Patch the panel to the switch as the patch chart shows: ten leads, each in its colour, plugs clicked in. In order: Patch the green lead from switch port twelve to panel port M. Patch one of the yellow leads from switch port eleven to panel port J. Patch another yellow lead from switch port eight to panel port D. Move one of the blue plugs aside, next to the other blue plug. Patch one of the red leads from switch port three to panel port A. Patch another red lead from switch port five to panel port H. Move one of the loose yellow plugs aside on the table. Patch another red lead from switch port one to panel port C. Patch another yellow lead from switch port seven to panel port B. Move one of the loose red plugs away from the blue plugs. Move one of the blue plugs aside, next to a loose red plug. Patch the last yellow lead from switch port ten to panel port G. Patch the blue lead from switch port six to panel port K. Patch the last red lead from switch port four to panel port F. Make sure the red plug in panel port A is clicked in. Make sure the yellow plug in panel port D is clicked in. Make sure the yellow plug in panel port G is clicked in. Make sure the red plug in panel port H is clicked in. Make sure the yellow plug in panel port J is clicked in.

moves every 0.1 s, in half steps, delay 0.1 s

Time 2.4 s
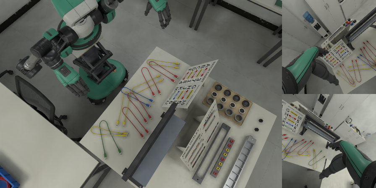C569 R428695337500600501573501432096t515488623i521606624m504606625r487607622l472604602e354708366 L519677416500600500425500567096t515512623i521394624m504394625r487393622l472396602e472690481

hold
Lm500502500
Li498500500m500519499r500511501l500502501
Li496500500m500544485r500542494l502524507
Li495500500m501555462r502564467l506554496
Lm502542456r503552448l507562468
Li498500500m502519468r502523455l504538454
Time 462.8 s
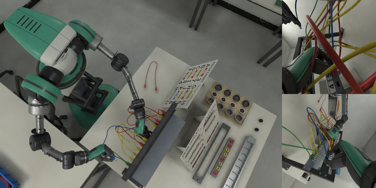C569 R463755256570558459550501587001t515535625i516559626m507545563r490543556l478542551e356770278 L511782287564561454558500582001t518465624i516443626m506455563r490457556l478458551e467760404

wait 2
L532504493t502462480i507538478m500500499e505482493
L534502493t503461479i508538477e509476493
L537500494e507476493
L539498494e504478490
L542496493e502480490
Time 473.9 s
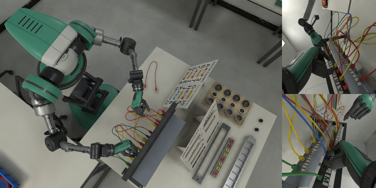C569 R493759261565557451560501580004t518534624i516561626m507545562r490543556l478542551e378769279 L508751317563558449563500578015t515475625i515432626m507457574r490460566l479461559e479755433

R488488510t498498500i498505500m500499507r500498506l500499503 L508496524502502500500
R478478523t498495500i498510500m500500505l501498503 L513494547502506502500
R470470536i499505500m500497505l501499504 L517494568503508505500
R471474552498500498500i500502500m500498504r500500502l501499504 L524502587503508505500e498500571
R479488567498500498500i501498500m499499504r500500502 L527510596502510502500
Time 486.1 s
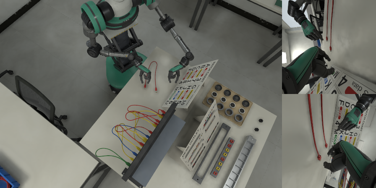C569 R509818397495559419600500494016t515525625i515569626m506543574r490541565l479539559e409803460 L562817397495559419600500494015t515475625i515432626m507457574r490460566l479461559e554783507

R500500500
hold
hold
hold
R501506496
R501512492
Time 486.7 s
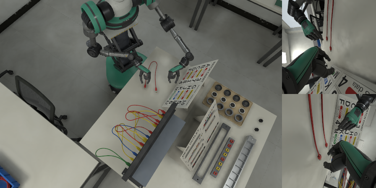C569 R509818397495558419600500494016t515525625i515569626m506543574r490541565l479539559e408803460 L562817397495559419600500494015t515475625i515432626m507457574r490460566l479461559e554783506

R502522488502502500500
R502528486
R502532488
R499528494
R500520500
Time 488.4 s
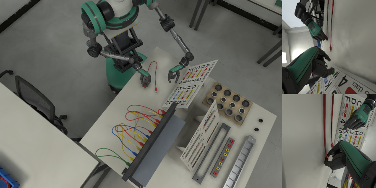C569 R510827394494559420600500493004t515533625i515559626m506543574r490541565l479539559e409803460 L562817397495559419600500494015t515475625i515432626m507457574r490460566l479461559e554783506

Rt501512496i502487495m500500497r500500498l500501498
Rt502514495i503486494r500500497l501500497
R498496500t501509497i501491497m500500497l501501497
R498492500m500500497r500500497l501501498
R496486501m500500497r500500497l500500498 L498500500
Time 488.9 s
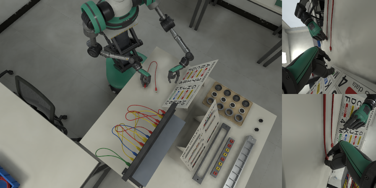C569 R509827394494559420600500493002t515534625i516558626m506543572r490541563l479539557e409803460 L562817397495559419600500494015t515475625i515432626m507457574r490460566l479461559e554783506

R488478500m500500497l500500498 L494500499
R473474502m500500497r500500497l500500498 L480500497500498500500
R455474503m500500497l500501498 L457500491500496500500
R439478504 L429504486500496500500
R428480504m500500497r500501498l500501498 L404506480500494500500
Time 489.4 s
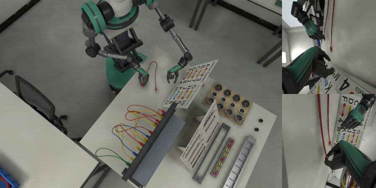C569 R505822394494559420600500493002t515533625i516558626m506544567r490541559l479540554e404802460 L558817396497559419600500496015t515475625i515432626m507457574r490460566l479461559e552785507

R432484505t502510497i502490496m500500497 L392506478500494500500
R445488503t502512496i502488495 L396504479500492500500
R463492502t502514495i503486494m500501498r499501499l500501499 L417502484
R480496501t501508497i501492497r499501499 L443502489500496502500
L468502495
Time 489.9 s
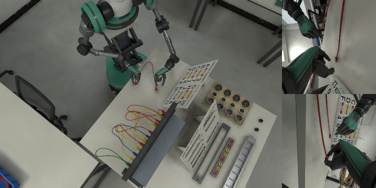C569 R490819395495559420600500493002t515534624i516557625m506544563r490542557l478541552e390797461 L535819391501559419600500501015t515475625i515432626m507457574r490460566l479461559e544791509

R498500500500502500500t501508498r500501499
L498500500
hold
hold
hold
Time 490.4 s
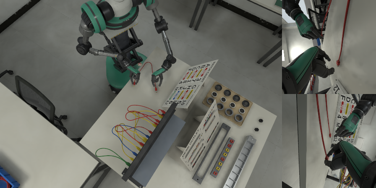C569 R489818395494559420600500492003t515533624i516558625m506545563r490543556l478542551e389797462 L531819390501559419600500502015t515475625i515432626m507457574r490460566l479461559e542792509

L499506496500498500500
L497512491498496500500
L494524485498492498500
L493530483500490498500e497500495
L492532485500492500500e503496496
L497528491500494500500e506496499
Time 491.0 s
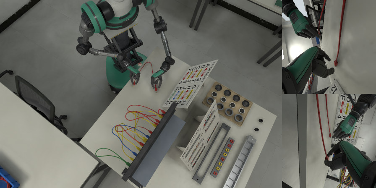C569 R489818395494559420600500492003t515533624i516558625m506545563r490543556l478542551e389797462 L530823388505559419600500506015t515475625i515432626m507457574r490460566l479461559e541792508

L500520498
L500512500
L500504500
hold
L500500500
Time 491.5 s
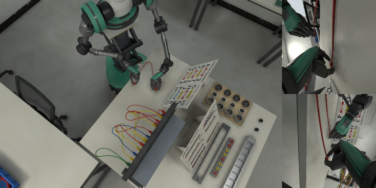C569 R489818395494559420600500492003t515533624i516558625m506545563r490543556l478542551e389797462 L530828387507559419600500509015t515475625i515432626m507457574r490460566l479461559e541792508

Lt500494500i501507500
hold
Lt500494500i501508500
Lt500495500i501509499
Lt500495500i501509499
Lt500495500i501508499
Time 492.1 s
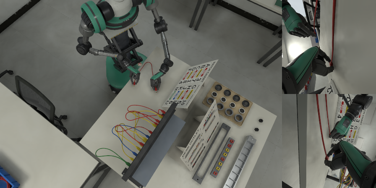C569 R489818395494559420600500492003t515533624i516558625m506545563r490543556l478542551e389797462 L529828387507559419600500509004t515468625i516440626m507457574r490460566l479461559e541792507

Lt500495498i501506498
Lt501488496i502513495m500500498r500500498l500499498
Lt502482493i503519492m500500497r500500497l501500497
Lt502481493i504520492m500500497r500500497l501499497
L500496500t502484494i503518493m500500497r500500497l501499498
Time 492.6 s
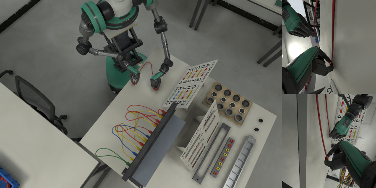C569 R489818395494559420600500492003t515533624i516558625m506545563r490543556l478542551e389797462 L529828387507559419600500509001t515466624i516442626m507456572r490460564l479461557e541792508

L500490500t502482494i503520492m500500497r500500497l501499498
L500480502t502483494m500500497r500500497l500500498
L500462500t502488496i503514495m500500497r500500497l500500498
L500458500t502492498i502509497m500500497r500500497l500500498
L500466500m500500497l500499498
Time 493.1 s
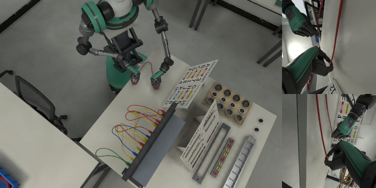C569 R489818395494559420600500492003t515533624i516558625m506545563r490543556l478542551e389797462 L530823387507559419600500509002t515466624i516443626m507456567r490460560l479460554e542792508

L500480500i501509497m500500497r500499498l500499498
hold
hold
Lm500499499r500499499l500499499
hold
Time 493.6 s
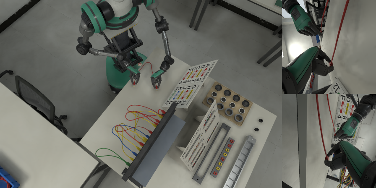C569 R489818395494559420600500492003t515533624i516558625m506545563r490543556l478542551e389797462 L530819387507559419600500509003t515467625i516443626m507455563r490458557l478458551e543791508

hold
Lr499499499
R500498500 L500498502
R507490497500498500500 L501488506
R515476492500496500500 L504474511498496500500
R533454485500492500500 L507448519498492500500
R546434477502488500500 L512428528498490500500
R559416471502484500500 L516406537498488500500
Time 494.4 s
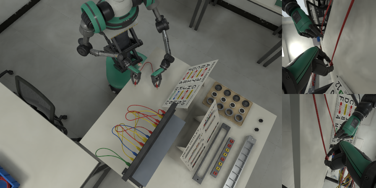C569 R492814394496559420600500495003t515533624i516558625m506545563r490543556l478542551e391798458 L530814389509558419599500511003t515467625i516443626m507455563r490458556l478458551e545791510

R564406470504482499500t501510497 L517396541498486500500t501489496i501510496r500499500
R557398473504480499500t502512496i502490497 L517390545498484500500t502487496i502512496
R549390476504480499500t502514496i502488496 L517390545498484500500t502485495i503514495
R537384482504478501500t502515495i503486495 L518390548498486500500t502484495i503516494
R529382486504476501500t502516495i503483494 L518392548498486500500t502482494i503518493
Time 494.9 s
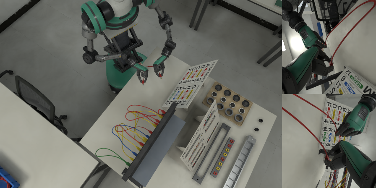C569 R506791387508561421600500510002t516534624i516558626m506545563r490543556l478542551e406796438 L535789399520557420597499524002t516466624i516442626m507455563r490457556l478458551e552789518

R522388489502478500500t502518494i503481493 L519400546498486500500i502519492e521484506
R518402491502480500500i502482493 L516412539498488500500
R513428492502486500500 L512436528500492500500
R507454495502490498500t502516494i501484493 L507460517500494500500t502485495i503516494m500500499
R503480496t502514495i501485494 L505480507t502490497i502510496r500500499
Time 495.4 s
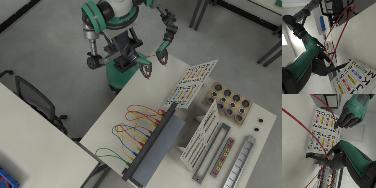C569 R513766384520563425596501527002t515535624i517558626m506545563r490543556l478542551e418787422 L540766409528555422594500534002t515466624i516443626m507455563r490457556l478458551e558785520

R500492498t502508497i501491497 L502492502t501492498i501509497
Ri501492498
Rt501508498
R500500502
hold
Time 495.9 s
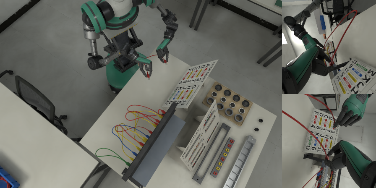C569 R513763384522563426596500529003t516534624i516558626m506545563r490543556l478542551e419786421 L540763410529555422594500535003t516467624i516442626m507455562r490457556l478458551e558784520

hold
hold
L498498500
hold
hold
L500500500
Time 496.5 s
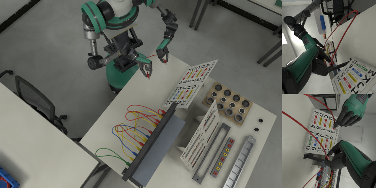C569 R513763384522563426596500529003t516534624i516558626m506545563r490543556l478542551e419786421 L540763410529555422594500535003t516467624i516442626m507455562r490457556l478458551e558784520

hold
B501498500
B502492502
B504483504
B507473507
B510463509
B513453511
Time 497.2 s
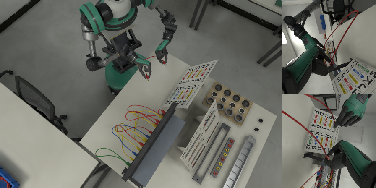C569 R511763380523563426596500530003t516534624i516558626m506545563r490543556l478542551e416786416 L538763407530555422593500536003t516467624i516442626m507455562r490457556l478458551e554784516

B515446513
B517440515
B518435516
B520430517
B520428518
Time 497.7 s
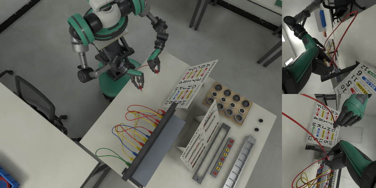C569 R499763361526563427594500534003t516534624i516558626m506545563r490543556l478542551e403786392 L525763388533555424592500540003t516467624i516442626m507455562r490457556l478458551e536784498

B520427518
B520429517
B520431517
B518435516
B516440515
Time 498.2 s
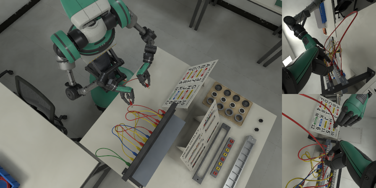C569 R485763334531563429592500540003t516534624i516558626m506545563r490543556l478542551e387786360 L509763363538555426589500546003t516467624i516442626m507455562r490457556l478458551e514784474

B515447513
Rt500508498i502491497 B513455511
B510464509
B507474506
Ri501490497 B504483504
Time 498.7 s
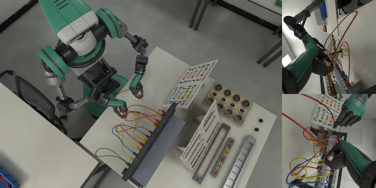C569 R476763315534563431590500544003t515534624i516558626m506545563r490543556l478542551e377786337 L499763345541555428587499549003t516467624i516442626m507455562r490457556l478458551e499784457

hold
hold
hold
hold
hold
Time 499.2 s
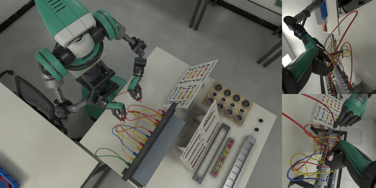C569 R475763312534563431590500544003t515533624i516557626m506545563r490543556l478542551e376786333 L497763343542555428587500550003t516467624i516442626m507455562r490457556l478458551e497784454

hold
hold
hold
hold
hold
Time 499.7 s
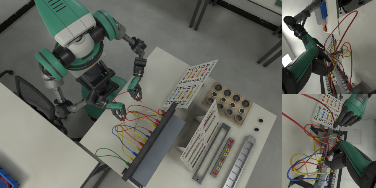C569 R475763312534563431590500544003t515533624i516557626m506545563r490543556l478542551e376786333 L497763342542555428587500550003t516467624i516442626m507455562r490457556l478458551e497784454

hold
R505496497500496500500 L509498506500496500500
R511492492500492500500 L520494513500492500500
R525486482500486500500 L542492527502486502500
R539480474502478500500 L561490538502480502500
R553474464500468500500t501511497i502489496 L582496544502474502500
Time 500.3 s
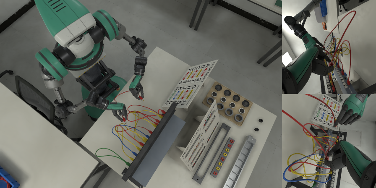C569 R477762311538563432587500549003t515533624i516557626m506545563r490543556l478542551e377784331 L501762345545556430584500554003t516467624i516442626m507455562r490457556l478458551e497783456

R560470457498464500500t501513496i502487495 L590506543502472500500
R560472453497462495500t501514496i502486495 L593524536504474503500e496500534
R560476453495462493500t502516495i503484494 L590536529502476502500e491506527
R554494458492466489500t502518494i503483493 L578544519502480500500t500490497i502510497
R546514465488472486500t502520493i504481492 L562542514502484500500
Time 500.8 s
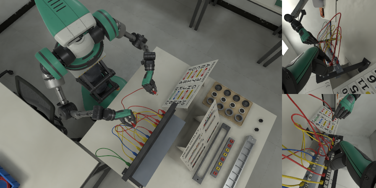C569 R492756300557562445569500572003t515533624i516557626m506545563r490543556l478542551e387774325 L523766355558558442570501571003t516467624i516442626m507455562r490457556l478458551e498783464

R535542473487480480500 L541528507502490500500
R525564482484488475500t501514496i500486495 L523516506500494500500t500491497i501509497
R516580490482494473500t502511497i495489496 L508506501
R513580496482498475500t504507498i495491497e474556546 L502502500
R514570502486500477500t504509498
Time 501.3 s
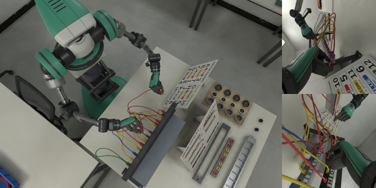C569 R501766294574544450557499582002t512535624i517558626m506545563r490543556l478542551e386779329 L533773357562559448564500577003t515466624i516442626m507455562r490457556l478458551e497783467

R517558509489500482500
R521538520494500489500
R527520533497500495500i501489496
R530508539498500498500
R530504539
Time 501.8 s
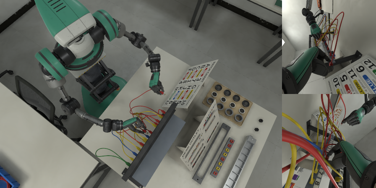C569 R506778298579530447556498583003t514534625i516558626m506545563r490543556l478542551e385787337 L534773357562559448564500577003t515466624i516442626m507455562r490457556l478458551e497783467

R529502535503500505500
R528502527507500509500
R526504516511498518500 Lt502491498
R523506508516498525500e534468479
R520506501521500530500t501512496i502488496e536456467
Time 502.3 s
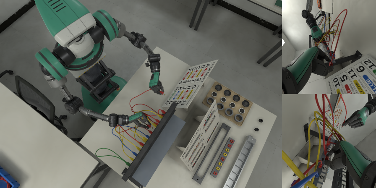C569 R513780305577536448556498583003t514533625i516557626m506545563r490543556l478542551e391786339 L533773357562558448564500577003t515466624i516442626m507455562r490457556l478458551e497783467

R518506499521500530500t501513496i502486496e535452469
R513504496516500525500t502515495i503485494e530460477
R509502497512500516500t502517495i503483494e519470483
R504502499t503519493i504481492
Rt503521493i503479492
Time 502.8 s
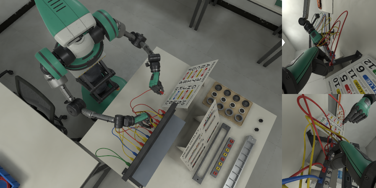C569 R517782305567559455556498583002t514534625i516557626m506545563r490543556l478542551e398777332 L533773357562558448564500577003t516466624i516442626m507455562r490457556l478458551e497783467

Ri502479491
hold
hold
hold
hold
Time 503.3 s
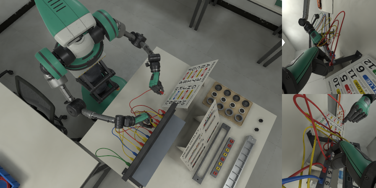C569 R517782305567560456556498583000t510536624i523555626m506545563r490543556l478542551e398776332 L533773357562558448564500577003t516466624i516442626m507455562r490457556l478458551e497783467

hold
R500498498504502501500
R500500498506506499500
R499500496511510496500
R497500495515512492500
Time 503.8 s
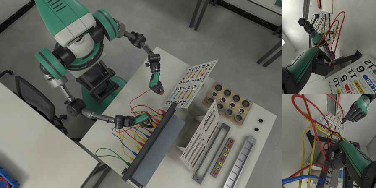C569 R517782305567560456558496582000t510536624i523555626m506545563r490543556l478542551e398776332 L533773357562558448564500577003t516466624i516442626m507455562r490457556l478458551e497783467

R497496495518512491500
R497498495520512489500
R497498495518512489500
R495498495518514491500
R496498497513510494500t506513496i496486494
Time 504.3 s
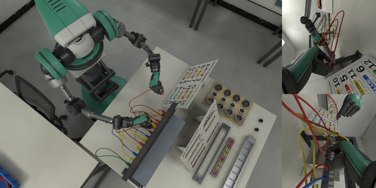C569 R516782304567561458564480574000t510536624i523555626m506545563r490543556l478542551e396780335 L534773357562559448564500577003t516466624i516442626m507455562r490457556l478458551e497783467

R498500498509508495500t506509498i495491497
R498500498505504497500t506509498
Ri500489496
Ri501488496
hold
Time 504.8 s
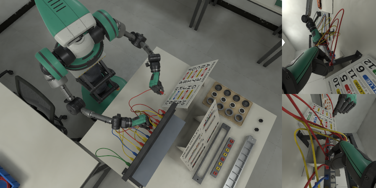C569 R515782303567561458568472568002t512534625i516557627m506545563r490543556l478542551e395782336 L534773357562559448564500577003t516466624i516442626m507455562r490457556l478458551e497783467

hold
hold
hold
R502498502
R505498505e497494491
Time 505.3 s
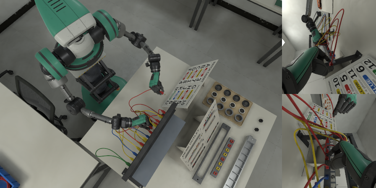C569 R515782303567561458568472568003t513533625i516557626m506545563r490543556l478542551e395782336 L534773357562559448564500577003t516466624i516442626m507455562r490457556l478458551e497783467

R507500505e496490487
R506500503e496490487
Re499494494
L500500502t500491497
R500500502
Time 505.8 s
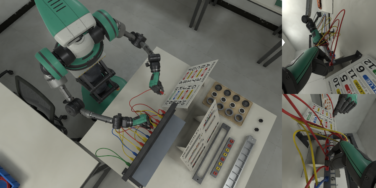C569 R516782304567561458568472568003t513533625i516557626m506545563r490543556l478542551e394781334 L533773357562558448564500577003t515466624i516442626m507455562r490457556l478458551e497783467

hold
hold
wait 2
R500500500498498502500
R502498500497498506500
R502498500494496509500
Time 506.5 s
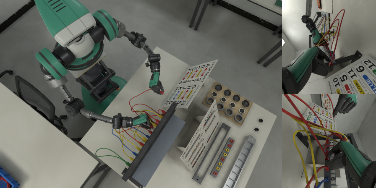C569 R516782304567561458567472569003t513533625i516557626m506545563r490543556l478542551e394780334 L534773357562559448564500577003t515466624i516442626m507455562r490457556l478458551e497783467

R502496502492494511500
R502498502492492511500
R502498502492492511500
R502498502492494509500
R502498502495496507500t503514496i502486495
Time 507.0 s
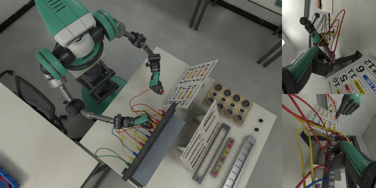C569 R517782304565564458565482573003t513533625i516557626m506545563r490543556l478542551e396777332 L533773357562558448564500577003t515466624i516442626m507455562r490457556l478458551e497783467

Rt503516495i503484494
Rt503518495i503483494
Rt503520494i503481493
Rt504521493i503479492
Rt504522492i504478491
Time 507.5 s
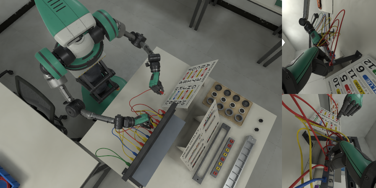C569 R517782304564565458565485575002t513534625i516557626m506545563r490543556l478542551e397776331 L533773357562558448564500577003t515466624i516442626m507455562r490457556l478458551e497783467

hold
Ri501478490
hold
hold
hold
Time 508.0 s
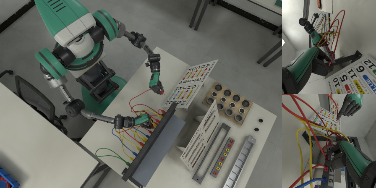C569 R517782304564565458564485575001t511535625i519556626m506545563r490543556l478542551e397776331 L533773357562558448564500577003t515466624i516442626m507455562r490457556l478458551e497783467

hold
hold
R502498500502504500500
R504498501507506497500
R504498501509508495500
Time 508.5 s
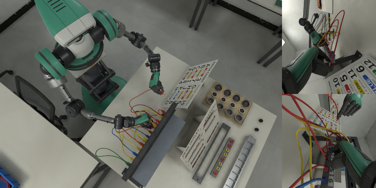C569 R517782304563565458565485574000t510535624i520556626m506545563r490543556l478542551e397776331 L533773357562558448564500577003t515466624i516442626m507455562r490457556l478458551e497783467

R504500501507508495500
R502498498505508497500
hold
hold
R502500498
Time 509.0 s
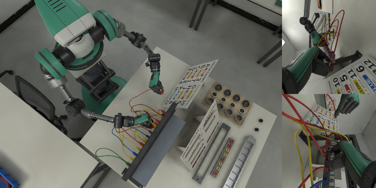C569 R517782305564564458568479570000t510535624i520556626m506545563r490543556l478542551e396778332 L533773357562558448564500577003t515466624i516442626m507455562r490457556l478458551e497783467

R502500498502500502500
hold
hold
hold
R501500496504504501500
R501500496506506499500
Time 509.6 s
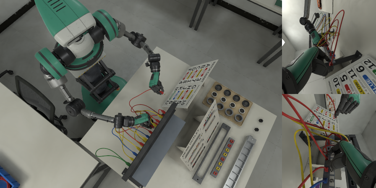C569 R517782305564565458568479570000t510535624i520556626m506545563r490543556l478542551e397778332 L533773357562558448564500577003t515466624i516442626m507455562r490457556l478458551e497783467

R501500494507506497500
R501500494506504499500
R501498494504504499500
hold
hold
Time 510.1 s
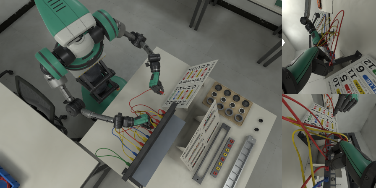C569 R517782304564565458570475567000t510535624i520556626m506545563r490543556l478542551e396778333 L533773357562558448564500577003t515466624i516442626m507455562r490457556l478458551e497783467

R502498500
hold
Lt502492498
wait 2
R500500500502502500500
R500500500504504499500
